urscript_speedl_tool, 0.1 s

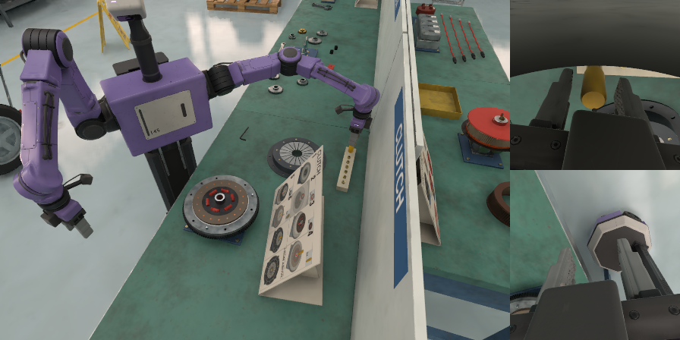R -517 715 460, 0 100 0, -91 0 42, 50. L 399 831 959, 0 100 0, -48 0 -88, 50. Base. Camera 927, -2 73 69, 100 2 0

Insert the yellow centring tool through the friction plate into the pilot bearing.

speedl(in_tool([0.000, 0.000, 0.000, 0.00, 0.00, 0.00]), a=5) # right
rq_move(118) # right
speedl(in_tool([0.000, 0.000, 0.000, 0.00, 0.00, 0.00]), a=5) # left
rq_move(229) # left
set_base([0.000, 0.000, 0.00])
